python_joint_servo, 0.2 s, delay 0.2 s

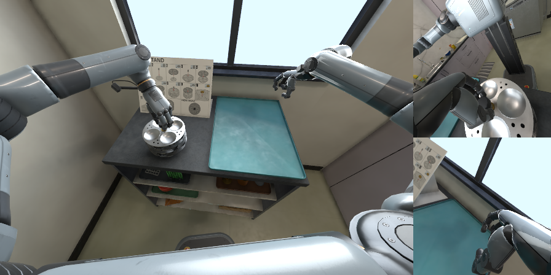R joints 57 81 -52 86 90 -53 19, 675 -405 178, -1 17 -99, 100 6 0, 22, tips 17 20 107, 26 73 109, 6 43 74, -13 40 67. L joints 87 55 -79 81 135 -90 -96, 552 137 147, 1 0 -100, 74 68 1, 27, tips 25 -25 123, 26 -71 125, 6 -67 124, -14 -43 56. Torso joints 654. Base. Head -5 50. Camera 127 -7 545, 64 -6 -77, -9 -100 0
right.servo_j([0.989, 1.417, -0.907, 1.509, 1.576, -0.924, 0.324])
right.gripper.move(0.022)
right.move_thumb(0.017, 0.020, 0.107)
right.move_index(0.026, 0.073, 0.109)
right.move_middle(0.006, 0.043, 0.074)
right.move_ring(-0.013, 0.040, 0.067)
left.servo_j([1.514, 0.960, -1.380, 1.410, 2.357, -1.569, -1.672])
left.gripper.move(0.027)
left.move_thumb(0.025, -0.025, 0.123)
left.move_index(0.026, -0.071, 0.125)
left.move_middle(0.006, -0.067, 0.124)
left.move_ring(-0.014, -0.043, 0.056)
torso.move(0.654)
base.move(0.000, 0.000, 0.000)
head.move(-0.091, 0.872)

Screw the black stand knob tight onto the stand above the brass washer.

right.servo_j([0.987, 1.418, -0.907, 1.510, 1.576, -0.922, 0.324])
right.move_thumb(0.017, 0.020, 0.108)
right.move_middle(0.006, 0.044, 0.074)
left.servo_j([1.544, 1.179, -1.467, 1.670, 2.370, -1.144, -1.199])
left.gripper.move(0.037)
left.move_thumb(0.018, -0.020, 0.124)
left.move_index(0.026, -0.073, 0.125)
left.move_middle(0.006, -0.074, 0.125)
left.move_ring(-0.014, -0.040, 0.065)
